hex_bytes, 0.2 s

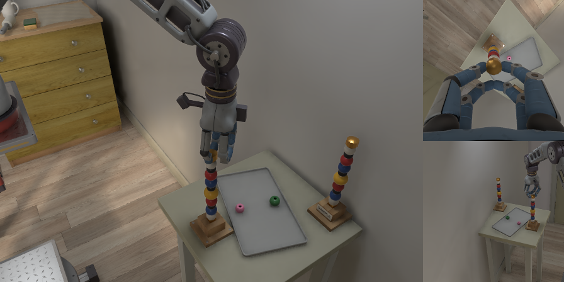R 15 492 571, -1 100 0, 28 0 96, 20, tips 19 -17 146, 18 19 146, -18 5 141, -18 -4 142. Camera 761, 0 62 78, 100 0 0

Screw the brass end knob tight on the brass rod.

81A7A18027F5801DB6F5A800800800800800800800800800800800800
